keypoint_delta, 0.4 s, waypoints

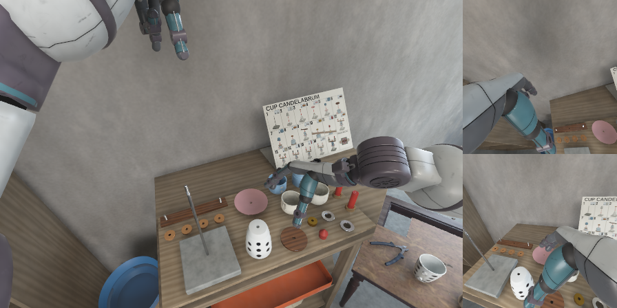R 100 459 388, -53 83 -18, -31 0 95, 119, tips 21 -14 152, 34 129 154, 9 130 155. L -133 60 454, 0 100 0, 57 0 -82, 85, tips 22 14 152, 22 -129 153, 9 -54 93. Camera 652, -6 59 80, 100 10 0

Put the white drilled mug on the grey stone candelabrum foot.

R492500491496497499495496498t500500500m499500500 L500500500503501496498501504t500500500i500500500m500500500
